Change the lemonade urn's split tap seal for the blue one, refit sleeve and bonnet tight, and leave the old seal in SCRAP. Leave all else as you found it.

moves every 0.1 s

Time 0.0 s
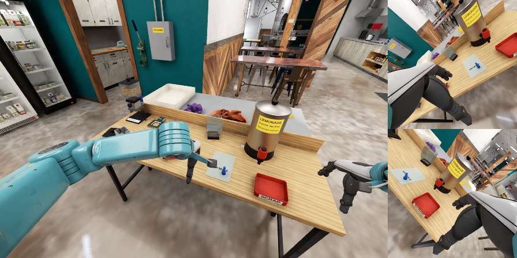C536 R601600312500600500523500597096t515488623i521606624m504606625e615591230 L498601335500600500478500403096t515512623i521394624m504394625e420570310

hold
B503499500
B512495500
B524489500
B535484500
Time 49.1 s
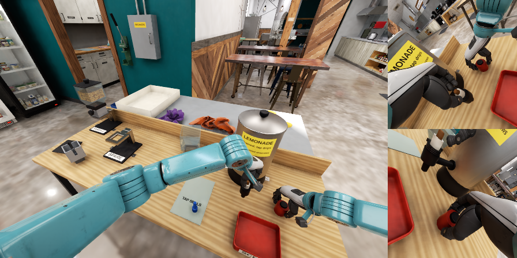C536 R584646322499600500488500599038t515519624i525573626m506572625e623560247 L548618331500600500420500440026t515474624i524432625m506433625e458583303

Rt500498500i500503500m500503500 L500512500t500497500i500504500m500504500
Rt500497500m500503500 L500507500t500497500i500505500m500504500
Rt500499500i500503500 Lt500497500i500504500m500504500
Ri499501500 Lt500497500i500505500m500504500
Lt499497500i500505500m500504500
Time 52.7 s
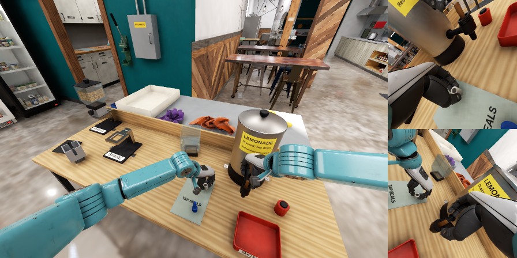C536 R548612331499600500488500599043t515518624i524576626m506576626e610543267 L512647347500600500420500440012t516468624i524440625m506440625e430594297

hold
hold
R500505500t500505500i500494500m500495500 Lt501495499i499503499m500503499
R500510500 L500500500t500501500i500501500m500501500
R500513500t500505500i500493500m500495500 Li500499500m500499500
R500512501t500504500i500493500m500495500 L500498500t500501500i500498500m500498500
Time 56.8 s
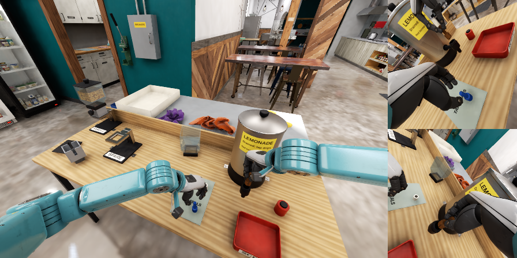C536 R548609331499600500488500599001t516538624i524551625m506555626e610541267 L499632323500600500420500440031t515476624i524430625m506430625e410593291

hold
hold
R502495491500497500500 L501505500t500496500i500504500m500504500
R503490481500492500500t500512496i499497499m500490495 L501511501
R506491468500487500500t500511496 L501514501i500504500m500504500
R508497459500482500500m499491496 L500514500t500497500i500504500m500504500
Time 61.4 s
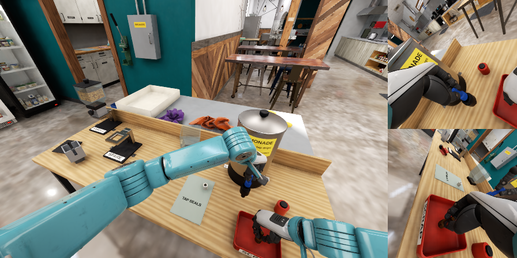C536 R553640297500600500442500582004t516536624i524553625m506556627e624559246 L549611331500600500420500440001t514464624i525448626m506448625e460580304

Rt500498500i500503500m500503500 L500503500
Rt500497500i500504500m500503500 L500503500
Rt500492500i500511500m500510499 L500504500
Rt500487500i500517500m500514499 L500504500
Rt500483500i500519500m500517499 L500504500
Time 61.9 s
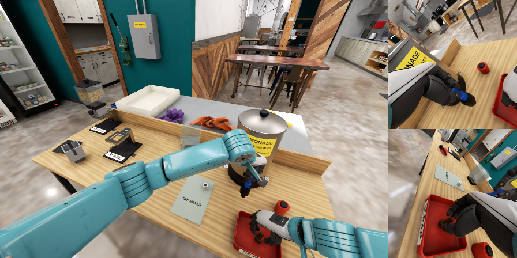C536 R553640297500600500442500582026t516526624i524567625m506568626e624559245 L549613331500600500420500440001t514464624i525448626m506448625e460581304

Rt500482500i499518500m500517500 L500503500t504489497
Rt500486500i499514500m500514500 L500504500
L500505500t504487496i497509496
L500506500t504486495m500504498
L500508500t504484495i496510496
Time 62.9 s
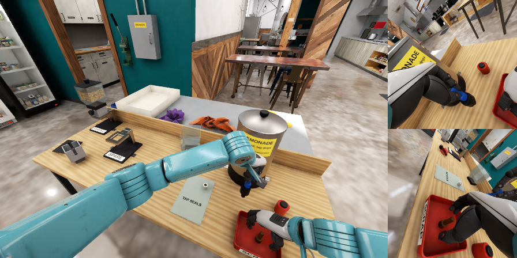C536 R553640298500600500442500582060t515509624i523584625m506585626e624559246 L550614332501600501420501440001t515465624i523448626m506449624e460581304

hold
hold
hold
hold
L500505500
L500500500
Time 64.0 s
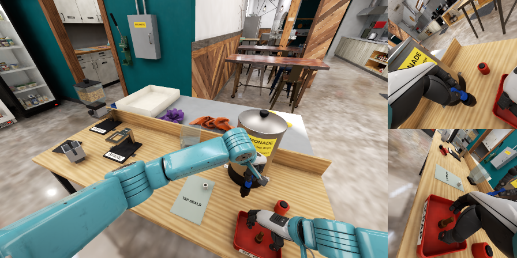C536 R553640297500600500442500582060t515509624i523584625m506585626e624559246 L549612331500600500420500440001t515464624i525448626m506448625e460580304

hold
hold
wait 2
L499501501
L498502502
L498503502
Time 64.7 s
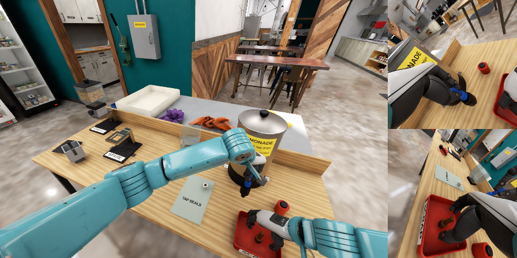C536 R553640297500600500442500582060t515509624i523584625m506585626e624559246 L549612332500600500420500440001t515464624i525447626m506448625e460580304

L499503501
L500504500
L500504500
L500504500t502490497m499505497
L500503500
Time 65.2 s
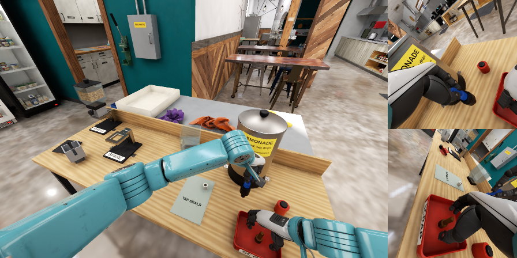C536 R553640297500600500442500582060t515509624i523584625m506585626e624559246 L549614332500600500420500440001t515464624i525447626m506448625e459581303

L500503500
L500504500
L500505500t502489497i497508497
L500506500t502488496i497509496m500505497
L499507500t502486495i497510496m500506497
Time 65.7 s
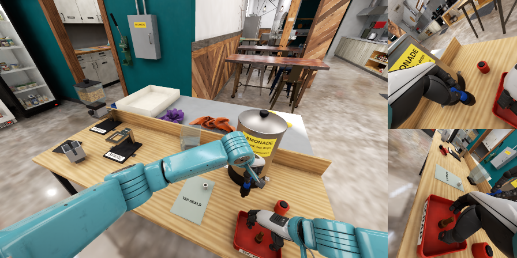C536 R553640298500600500442500582060t515509624i523584625m506585626e624559246 L549615332500600500420500440001t515464624i524448626m506449624e459582303

L499508501t502485495
L499508501
L499509500
hold
hold
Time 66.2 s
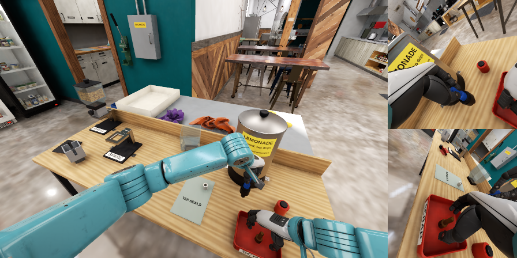C536 R553640298500600500442500582060t515509624i523584625m506585626e624559246 L549616332500600500420500440001t515464624i524447626m506449624e459582303

hold
L498508499
L497510499
L496511499
L496511499
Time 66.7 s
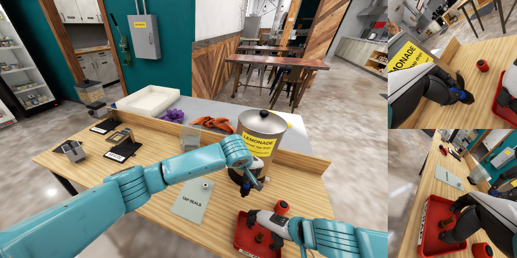C536 R553640298500600500442500582060t515509624i523584625m506585626e624559246 L548617332500600500420501440001t515464624i524448626m506449624e458583303

L497511499
L498511499
L498511499
L498511499
L498511500
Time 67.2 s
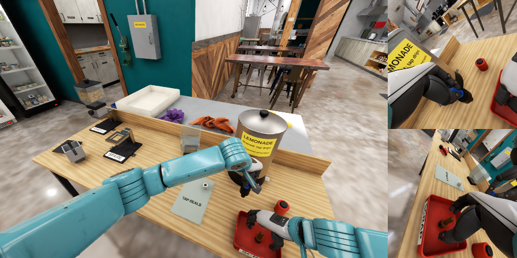C536 R553640298500600500442500582060t515509624i523584625m506585626e624559246 L548619331501600501420501440001t516464624i524448626m506449624e458584302

L498512500
L498512499
L498511499
hold
hold
R500490501 L499505500t501493498i498505498m500503499
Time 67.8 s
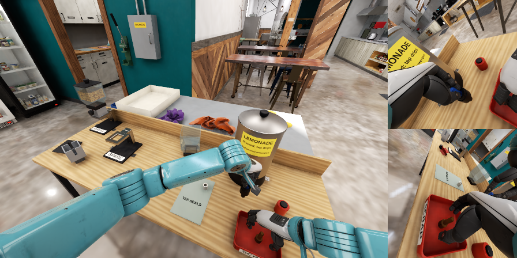C536 R553640298500600500442500582060t515509624i523584625m506585626e624559246 L548621331501600501420501440000t516464624i524448626m506449624e458585302

R501480501 L498502500t500499500i500501500m500500501
R503472503500502500500e504480498 L499501500t500501500i500499500m500499500
R508473507500504500500 L499499500t500502500i500499500m500498500
R521482518500510500500 L499491500t500502499i499498499m500498499
R535493528499516500500 L498482500t500503500i499498500m500497500
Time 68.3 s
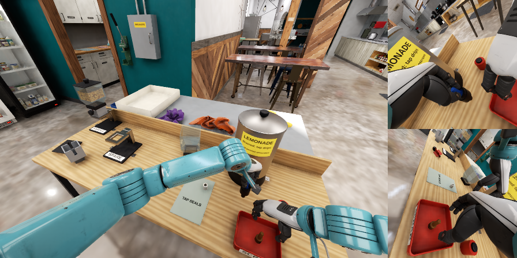C536 R557629301500600500448500586060t516509624i523584625m506585626e626551243 L547619331500600500420500440006t516466624i525444626m506446625e458584302

R542499534499519500500 L492476503t500508500i501489499m500489500
R543501535500520500500 L482477507t500513500i501484498m500480500
R542501535500520500500 L467485514t500512500i499483498m500483500e471494510
R540503533500519500500 L455495519t500506500i499491500m501491501e460498508
R529510524501513499500 L449502522i499498501e455501504
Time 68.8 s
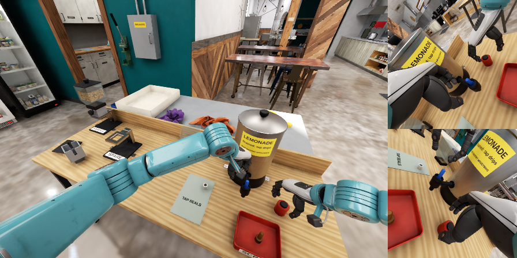C536 R579629318499600499481500598060t516509624i523584625m506585626e626550243 L535610336500600500420500440037t515479624i524426625m506428625e447581306

R517517513501508499500 L449507522
R507514505 L454517519
L461528516
L473539511
L484545507
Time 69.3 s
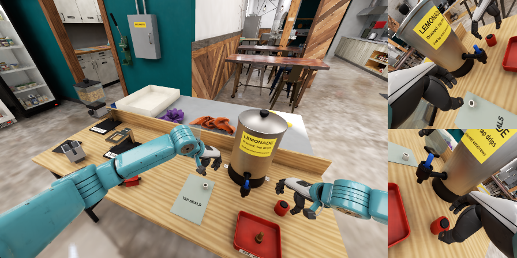C536 R584634322499600500488500599060t516509624i523584625m506585626e625553245 L514619345500600500420500440036t515479624i524428625m507428625e428585303

R500501499 L494541503
L498533501
L500526500
L500522499
L500513500
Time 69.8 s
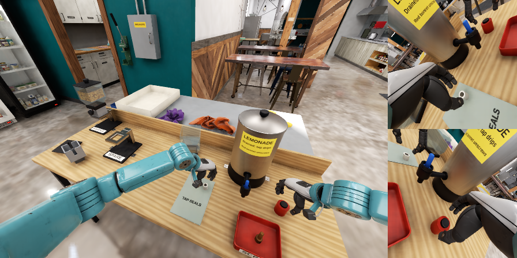C536 R584634322500600500488500599060t516509624i523584625m506585626e625553244 L511637346500600500420500440036t516479624i524428625m507428625e428591299

hold
hold
hold
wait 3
R501505501t500506500i500495500m501495500 L500505501t500495500i500505500m500505500
R501511502 L500510503
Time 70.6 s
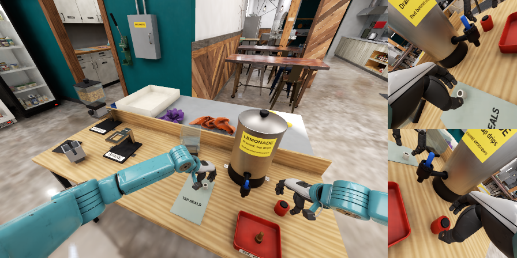C536 R584634322500600500488500599058t516510625i523583625m506584626e625553245 L511640347500600500420500440034t516478624i524428626m507429625e428592298

R501515501i500495500m500495500 L501513502i500506500m500505500
R500515500t500504500i500495500m500495500e497506504 L500512501t500496500i500506500m500505500
R500514500t499504500i500495500m500495500e497504505 L500512500i500506500m500505500
R500514500i500495500m500495500 L500512500t499497500i500506500m500505500
R500514500t500504500i500496500m500495500 Lt499497500i500506500m500505500
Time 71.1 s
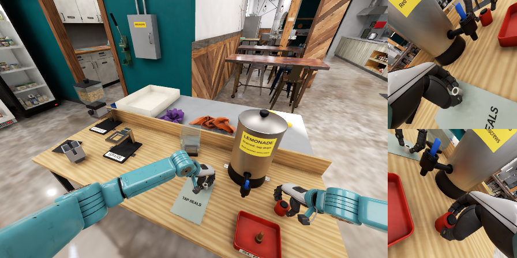C536 R584643322500600500488500599042t515518625i523574625m506575626e623556247 L511647347500600500420500440018t515472624i524439626m507438625e430594297

R500513500t500504500i500496500m500494500 L500503500t500496500i500506500m500505500
R500508500t500504500i500496500m500494500 Lt500496500i500506500m500506500
Rt500499500i500496500m500500499 Lt500501500i500501499m500506499
Rt500505499i500499500m500498499 Lt500496499i499503499m500502499
Rt501512498i500498499m500496498 L500499500t501490497i499505498m499503498
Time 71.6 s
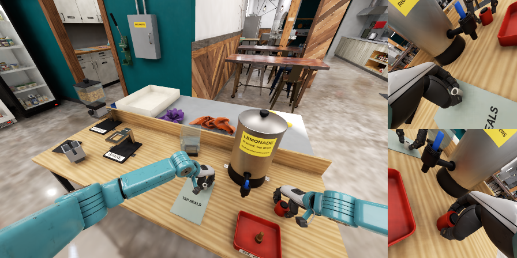C536 R584645322500600500488500599038t515519624i524571625m506572625e623558247 L511647347500600500420500440014t515471624i524442626m507442626e430594297

Rt501517497i499496499m500493498 L500491500t501487497
R500500500t501515497i499495499 L500482500t501489497i499505498
R500491500i499493499m500492498 L500475500i498506498m500504498
R500482500t501514497 L500469500t502490498i498507498m500505498
R500474500 L500459500e495483511
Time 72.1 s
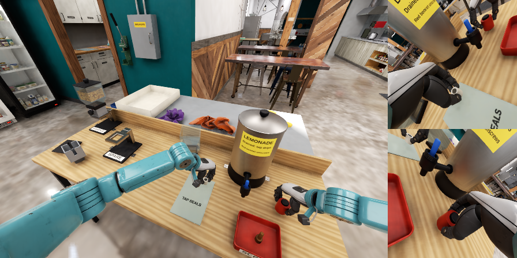C536 R584641322500600500488500599035t515521624i524571625m507572625e624556247 L511635347500600500420500440012t515469624i524442626m506442625e428591299

R500471500 L501452500
R500463501 L506448498t501488497
R500457500 L512450495
R501452498500499500500 L524456489i498507497
R501452495499497500500e506475487 L536466484t502488496i498508497
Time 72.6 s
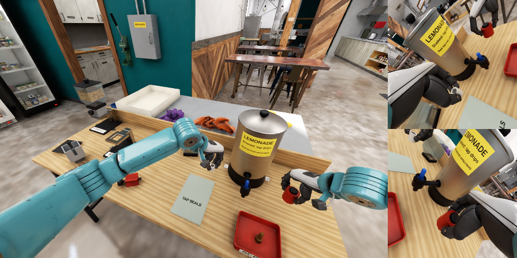C536 R584619322500600501487499599035t515521624i524571625m507572625e627547242 L519611344500600500420500440012t514469624i524443626m506442625e432582306

R500461486499491500500 L545479480
R499472478500485500500 L550490479t502487496m500505497
R500485475500484500500 L552497477
R500493478500485500500 L550501478
R499498486500491501500 L537508484m500506498
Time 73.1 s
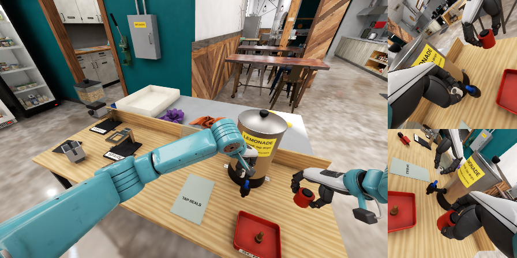C536 R584609311500600500464499593035t515521624i524571625m507572625e630541231 L544607333499600500420499440012t515469624i524442626m506442625e454579306

L522513490t502486496
L510510495
L503504498i498509497
hold
hold
hold
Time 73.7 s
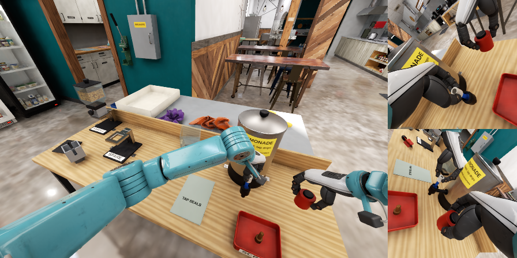C536 R584609311499600500463499593035t515521624i524571625m507572625e631541229 L548610331500600500420500440012t515469624i524442626m507442625e459580304

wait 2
L501501501
L502502502
L501503502
L500505501
L500506500
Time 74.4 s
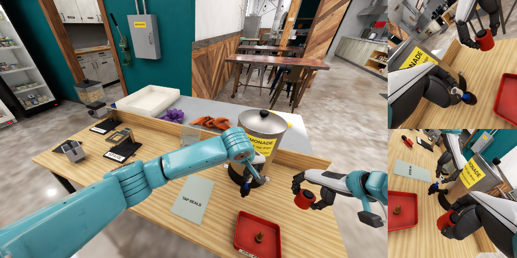C536 R584609311499600500463499593035t515521624i524571625m507572625e631541229 L548612332500600500420500440012t515469624i524442626m507442625e459581304

L500506500
L500508500
L500510500e498501500
L500511500
L500510500
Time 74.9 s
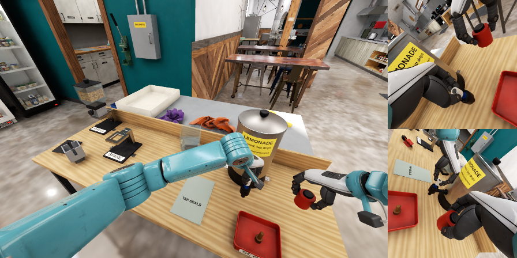C536 R584609311499600500463499593035t515521624i524571625m507572625e631541229 L548616331500600500420500440012t515469624i524443626m507442625e458582303

L500509500
L500507500
L500506500
L500505500
L500505500
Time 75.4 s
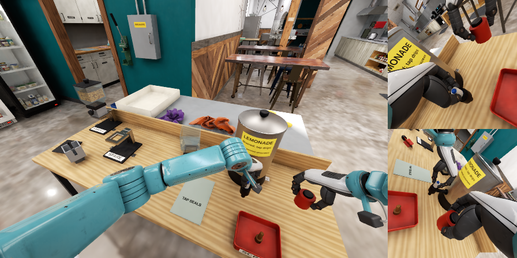C536 R584609311499600500463499593035t515521624i524571625m507572625e631541229 L548620331500600500420500440012t515469624i524443626m507442625e458583302

L500505500
L500505500
L500504500
L500504500
hold
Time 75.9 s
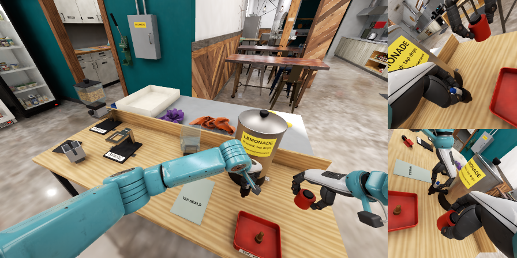C536 R584609311499600500463499593035t515521624i524571625m507572625e631541229 L548621332500600500420500440012t515469624i524443626m507442625e458584302

hold
L500502500t501493499i499504499m500503499
L500501500t500499500i500500501m500500501
Lt500501500i500499500m500499500
L500499500t500501500i500498500m500498500
L500491500t500502499i500498499m500497499
R499500501500498500500 L500480500t500502500i500497500m500497500
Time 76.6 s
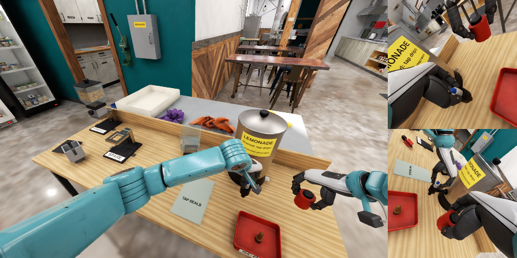C536 R584609311499600500463499593035t515521624i524571625m507572625e631541229 L548620332500600500420500440016t514472624i524440626m507440626e458583302

R492499504500493499500 L500471500t501508500i500488499m500488500
R485498508500488500500 L497467500t501511500i500485499m500486500
R480498512500484500500 L486464502500499500500t501508500i500488499
R478498513500482500500 L473464504500497500500t500503500m500495500
R476497513500482500500e490495527 L459475506500495500500i500499500
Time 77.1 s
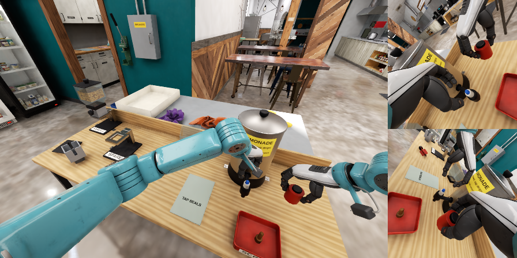C536 R576608315499600500443500582035t515521624i524571625m507572625e628540238 L542603332500600500421500438041t515481624i524426625m507426625e455578307

R476497513500482500500 L449489507500494500500
R477498514500481500500 L444498508499494501500
R477498514500481500500 L444500508499494501500e451502499
R477498513500482500500 L444500508500494500500
R477497513501482500500 L444500508500494500500
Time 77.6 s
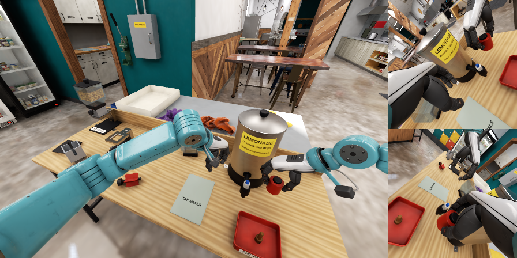C536 R564607322499600499420500559035t515521624i524571625m507572625e622541252 L514600336500600501428501430040t515481624i524426625m507426625e430579307

R476497513501481500500 L444500508499494501500
R477498513500481500500 L444500508499494501500
R477498513500482500500 L445501508500494500500
R477498513500482500500e477504526 L447501508500495500500
R480502511501485500500 L457502506500496501500
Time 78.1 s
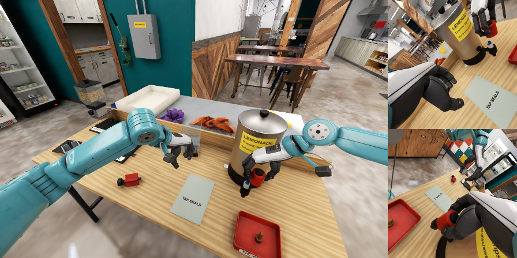C536 R552605329499600500404499529035t515521624i524571625m507572625e612544265 L486600341500600500436500423040t515481624i524426625m507426625e406578299

R486507508501489500500 L470505504500497501500
R493507504500494500500 L486505502
L496501501
hold
hold
hold
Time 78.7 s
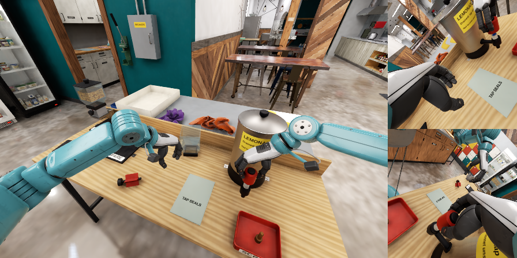C536 R548608331499600500402499519035t515521624i524571625m507572625e607547270 L478601342499600500438500421040t515481624i524426625m507426625e400577296

hold
hold
R500506500t500518496i499490498m500491498
R500512500t500519496m500490498
R500515500
R500515500
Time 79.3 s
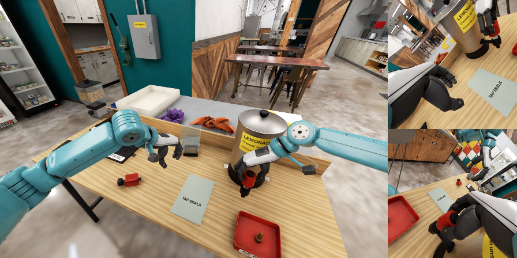C536 R548612331499600500402499519035t514521624i524571625m507571626e607549270 L478601342499600500438500421040t515481624i524426625m507426625e400577296

R500514500
R500512500
R500510500
R500508500500503500500t503519496m499490497
R500505500500518500500e508491494
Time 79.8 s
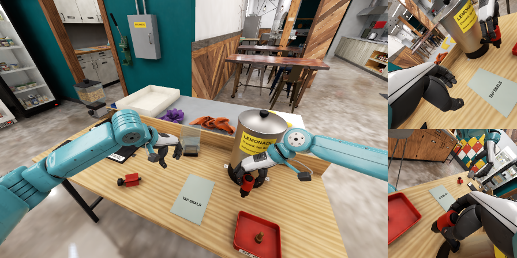C536 R548617331499600500402499521035t514521624i524571625m507571626e606552270 L478601342499600500438500421040t515481624i524426625m507426625e400577296

R500502500500534499500e512474491
R500502500500538499500
R500502500500533500500e500465499
R501502499500528501500
R500502499499526501500e498485500
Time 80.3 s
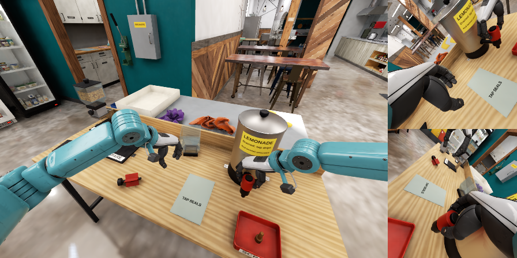C536 R548617331500600501432500573035t515521624i524570625m506571626e609536268 L478601342499600500438500421040t515481624i524426625m507426625e400577296

R500503498499528500500e505510496
R500503499499532500500e509530494
R500502499500536500500
R501502500500542500500
R500502500500549500500
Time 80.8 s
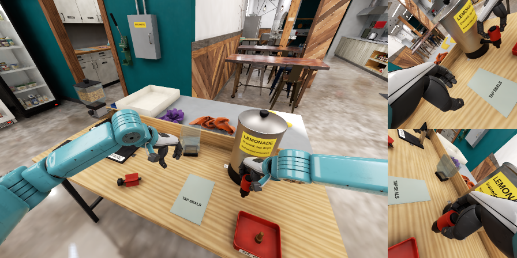C536 R548618332500600500488500599035t514521624i524570625m506571626e610546267 L478601342499600500438500421040t515481624i524426625m507426625e400577296

R500502500500552500500
R500502500500553500500e469512524
R500502499500553500500
R500502499499553499500e459508525
R500502500499553500500e459507522
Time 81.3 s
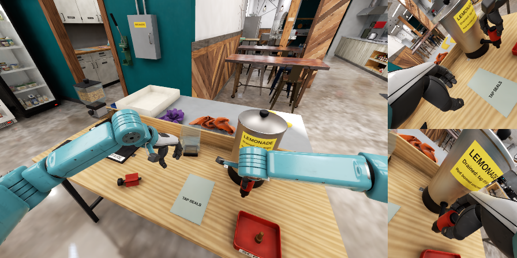C536 R548618332499600500573501568035t514521624i524570625m506571626e594552279 L478601342499600500438500421040t515481624i524426625m507426625e400577296

R500502500499552500500
R500502499499552499500e460509515
R500503499499553499500e459500514
R500502499500553499500e461495512
R500502499500551500500e465495509
